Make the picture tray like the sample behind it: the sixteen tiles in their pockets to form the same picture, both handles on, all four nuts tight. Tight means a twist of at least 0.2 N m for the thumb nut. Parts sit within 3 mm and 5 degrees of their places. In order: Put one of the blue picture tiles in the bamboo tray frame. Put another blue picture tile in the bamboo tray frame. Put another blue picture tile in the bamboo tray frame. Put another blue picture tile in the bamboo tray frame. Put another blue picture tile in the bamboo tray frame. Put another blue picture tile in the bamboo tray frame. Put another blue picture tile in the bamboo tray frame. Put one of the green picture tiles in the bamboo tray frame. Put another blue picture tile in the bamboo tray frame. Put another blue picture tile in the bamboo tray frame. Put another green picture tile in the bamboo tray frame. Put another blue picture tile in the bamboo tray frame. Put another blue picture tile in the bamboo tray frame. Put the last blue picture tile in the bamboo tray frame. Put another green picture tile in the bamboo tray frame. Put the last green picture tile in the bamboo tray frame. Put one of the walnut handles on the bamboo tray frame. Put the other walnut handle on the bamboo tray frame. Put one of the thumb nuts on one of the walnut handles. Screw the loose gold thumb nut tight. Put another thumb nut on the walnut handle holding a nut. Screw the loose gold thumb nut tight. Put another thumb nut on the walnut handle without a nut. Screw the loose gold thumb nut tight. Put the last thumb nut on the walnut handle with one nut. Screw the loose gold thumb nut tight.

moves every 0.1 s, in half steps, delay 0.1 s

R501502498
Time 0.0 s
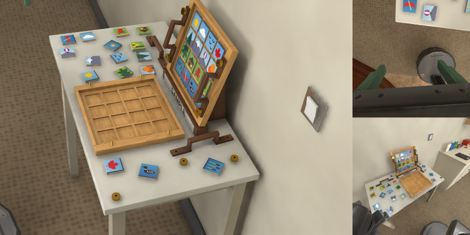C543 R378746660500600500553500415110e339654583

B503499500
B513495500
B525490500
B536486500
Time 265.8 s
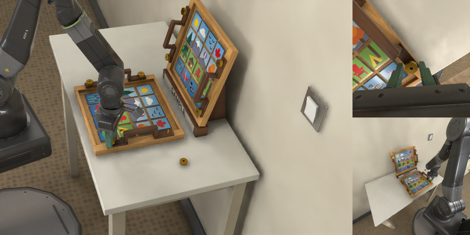C543 R472793531500600500488500401033e433653547

R500504500500392500500
R498504499500392500500
R497504501500392500500
R500504500500392500500
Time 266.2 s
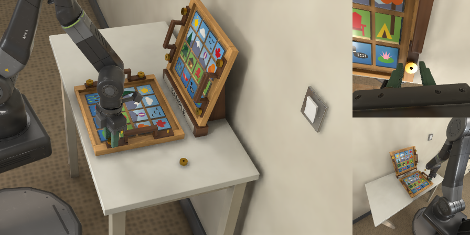C543 R472793531500600500565500424033e433653547

R500504500500392500500
R500504500500392500500
R499504502500390500500
R499504502500390500500
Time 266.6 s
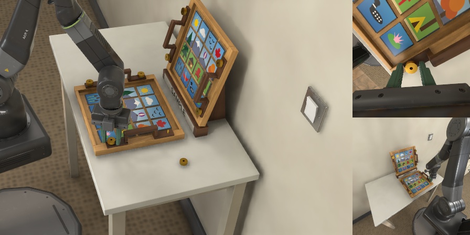C543 R472793531500600500600500498033e433653547

R498504499500392500500
R498504499500392500500
R500504500500400500480
R500502500500438500500
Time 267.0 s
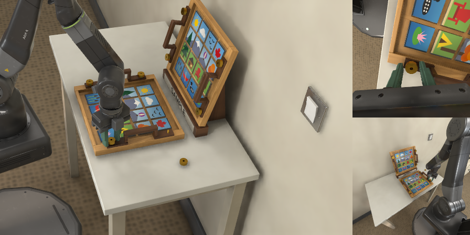C543 R472793531500600500569500572033e433653547

R500502500500478500500
hold
hold
hold
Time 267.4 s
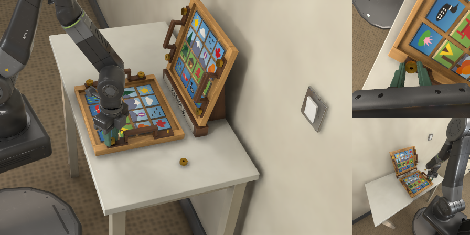C543 R472793531500600500554500584024e433653547

hold
hold
R499504502500548500500
R499506502500594500500
R499506502501608498500
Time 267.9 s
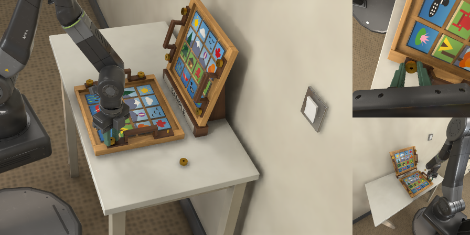C543 R472793531500600500574500568023e433653547

R499504502500608500500
R499504502500608500500
R499504502500610500500
R499506502500610500500
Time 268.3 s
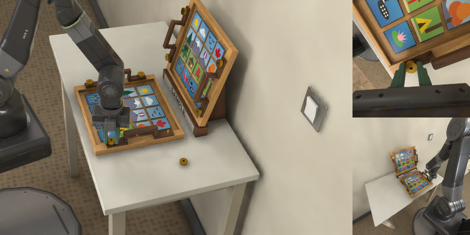C543 R472793531500600500600500492023e433653547

R499506502500610500500
R499504502500610500500
R499504502500608500500
R499504502500608500500
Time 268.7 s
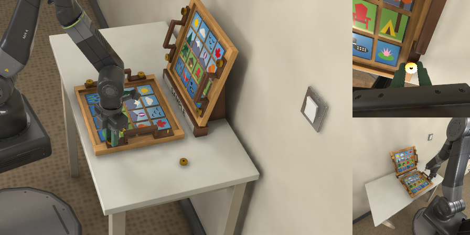C543 R472793531500600500560500420023e433653547

R499504502500610500500
R499506502500610500500
R500506500500610500500
R500504500500610500500
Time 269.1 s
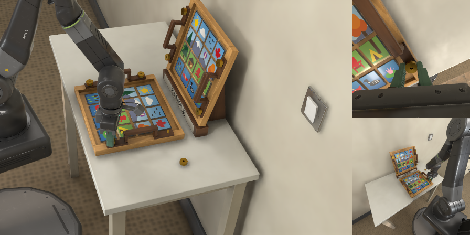C543 R472793531500600500481500402023e433653547

R499504502500608500500
R499504502500608500500
R499504502500608500500
R500506500500608500500
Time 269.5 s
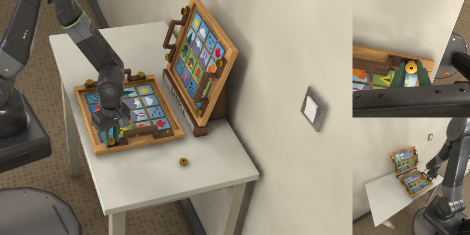C543 R472793531500600500414500449023e433653547

R500506500500610500500
R498504499500610500500
R497504501500608500500
R497504501500608500500
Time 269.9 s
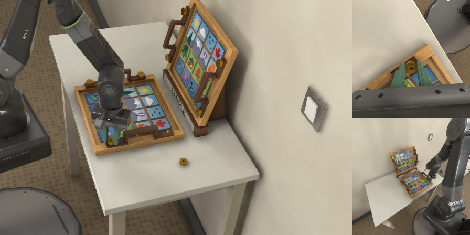C543 R472793531500600500404500530023e433653547

R497504501500608500500
R497506501500610500500
R497506501500602500515
R497504501502562501510
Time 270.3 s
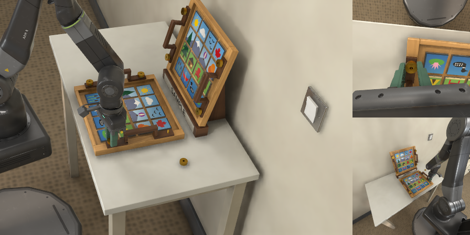C543 R472793531500600500457500590023e433653547

R497504501502520501500
hold
R497504501500500500500
R500504500
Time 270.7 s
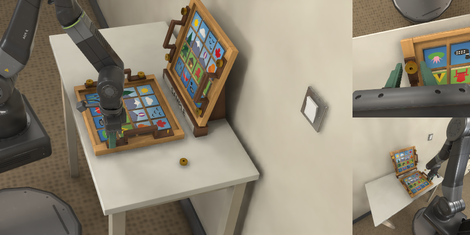C543 R472793531500600500474500597033e433653547

R500504500500492500500
R500504500500452500500
R500504500500410500500
R500504500500392500500
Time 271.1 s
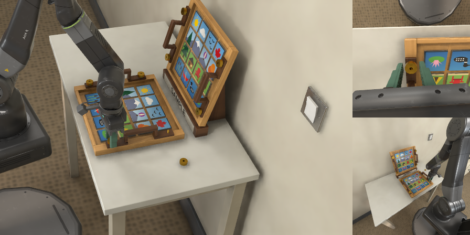C543 R472794531500600500451500587033e433653547

R500504500500390500500
R499504502500390500500
R499504502500390500500
R498504499500390500500
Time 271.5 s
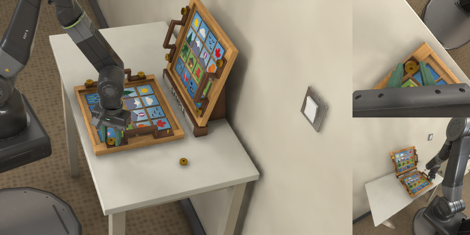C543 R472794531500600500402500521033e433653547

R498504499500388500500
R500504500500388500500
R500504500500390500500
R500504500500390500500
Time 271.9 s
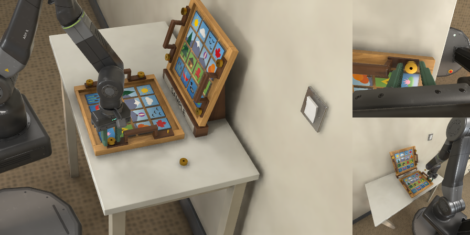C543 R472794531500600500420500440033e433653547

R499502502500390500500
R499502502500390500500
R498504499500388500500
R498504499500388500500
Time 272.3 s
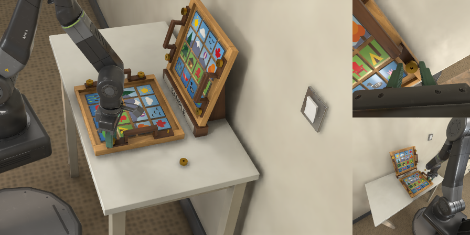C543 R472793531500600500493500400033e433653547

R500504500500390500500
R500504500500390500500
R500504500500390500500
R500504500500390500500
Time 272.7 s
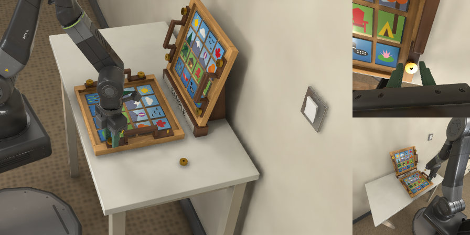C543 R472794531500600500571500429033e433653546

R500504500498390499500
R497504501498388499500
R497504501500388500500
R500504500500390500500
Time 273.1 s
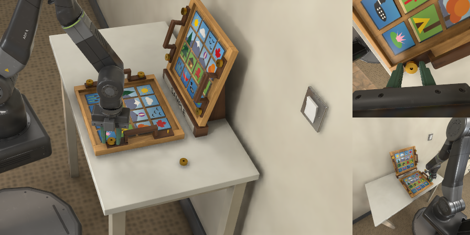C543 R472794531500600500600500507033e433653547

R500504500500390500500
R499504502500390500500
R500504500500398500480
R500502500500436500500
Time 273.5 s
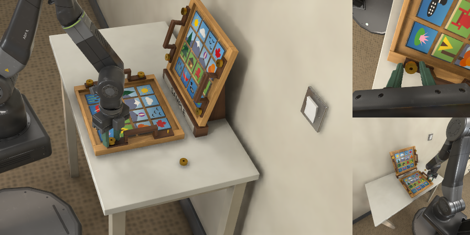C543 R472794531500600500561500579033e433653547

R498502499500478500500
hold
hold
hold
R499504502500548500500
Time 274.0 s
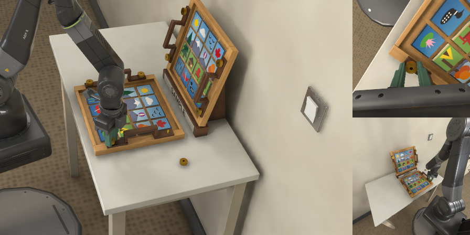C543 R472794531500600500545500589023e433653547

R499504502500596500500
R500504500500610500500
R498504499500610500500
R498504499500610500500
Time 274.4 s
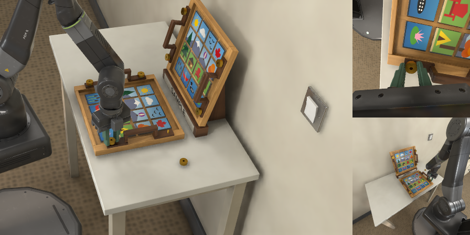C543 R472794531500600500587500550023e433653547

R500504500500612500500
R500504500500612500500
R499504502500610500500
R497504501500610500500
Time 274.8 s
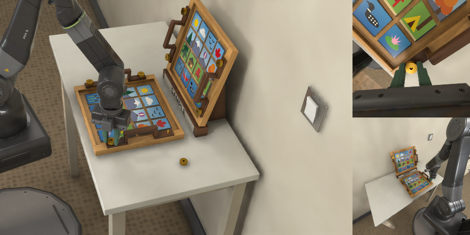C543 R472794531500600500595500468023e433653547

R498504499500610500500
R498504499500610500500
R498504499500612500500
R497504501500612500500
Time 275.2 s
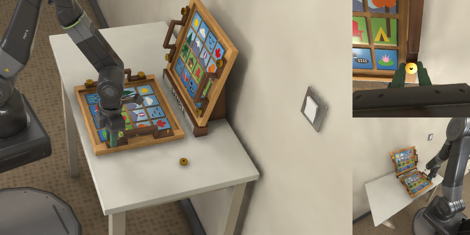C543 R472794531500600500538500408023e433653547

R497504501500610500500
R497504501500610500500
R497504501500610500500
R498504499499612502500
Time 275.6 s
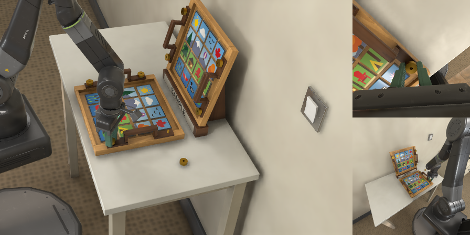C543 R472794531500600500455500410023e433653547

R498504499500612500500
R497504501500610500500
R497504501500610500500
R499504502500610500500
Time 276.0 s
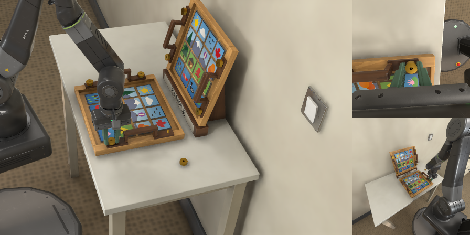C543 R472794531500600500403500475023e433653547

R497504501500612500500
R497504501500612500500
R498504499500610500500
R498504499500610500500
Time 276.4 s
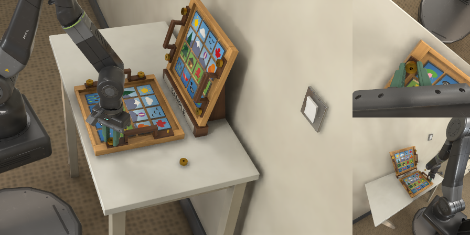C543 R472794531500600500418500557023e433653547

R499504502500604500515
R499504502500564500510
hold
R498504499500502500500
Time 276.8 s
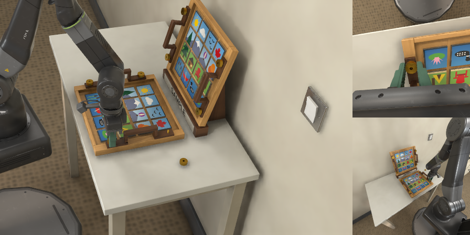C543 R472794531500600500473500596023e433653547

hold
R499504502500500500500
R499504502500492500500
R500504500500452500500
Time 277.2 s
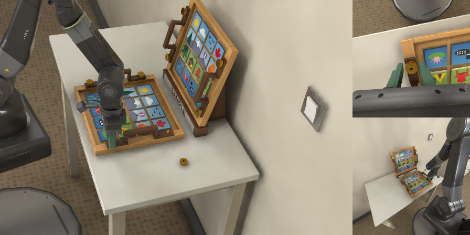C543 R472794531500600500474500597033e433653547

R500504500500412500500
R500504500500394500500
R498504499500390500500
R498502499500390500500
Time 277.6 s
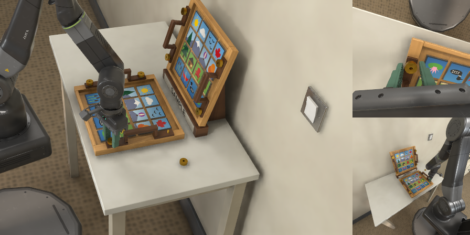C543 R472794531500600500427500568033e433653547

R500502500500390500500
R499504502500390500500
R499504502500390500500
R500504500500390500500
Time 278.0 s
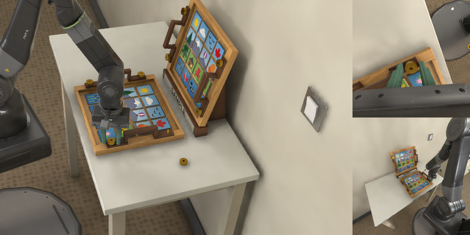C543 R472794531500600500401500490033e433653547

R500504500500390500500
R500504500500390500500
R498504499500390500500
R498504499500390500500
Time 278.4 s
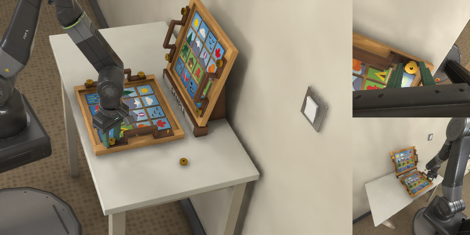C543 R472794531500600500442500418033e433653547

R499504502499390502500
R499504502499390502500
R500504500500390500500
R500504500500390500500
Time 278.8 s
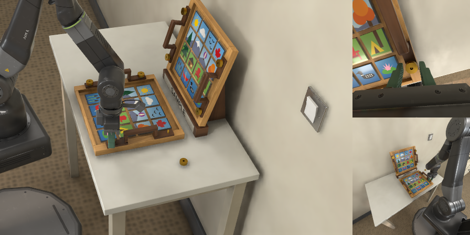C543 R472794531500600500523500403033e433653547

R500504500500390500500
R498502499500390500500
R498502499500390500500
R500504500500390500500
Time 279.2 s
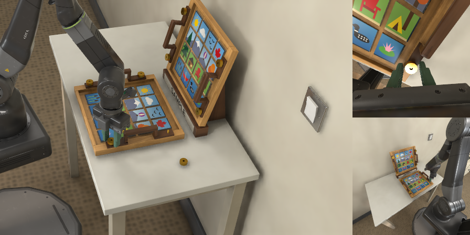C543 R472794531500600500588500453033e433653547

R500504500500390500500
R499504502500390500500
R499504502500390500500
R500504500500390500500
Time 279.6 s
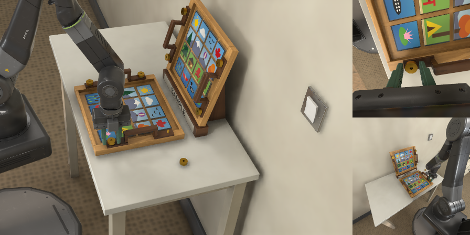C543 R472794531500600500594500535033e433653547

R498504499500398500480
R498504499500438500500
R500504500500480500500
hold
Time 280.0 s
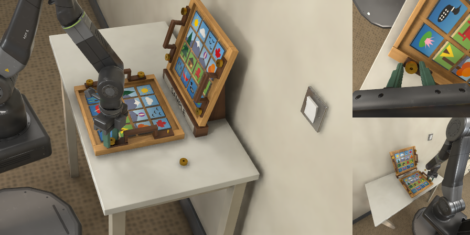C543 R472794531500600500550500587024e433653547

hold
hold
R500504500500546500500
R500504500500594500500
R500504500501610498500
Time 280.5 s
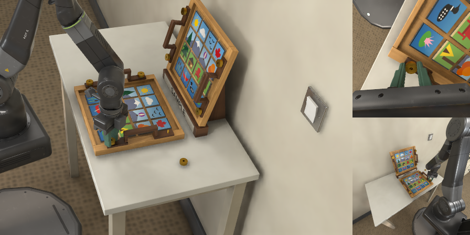C543 R472794531500600500561500579023e433653547

R500504500501610498500
R500504500500610500500
R500504500500610500500
R498504499500610500500
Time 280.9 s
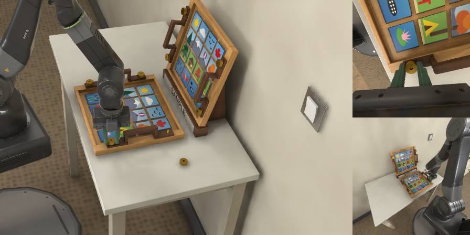C543 R472794531500600500600500507023e433653547

R498504499500610500500
R498504499500610500500
R498504499500610500500
R498504499500610500500
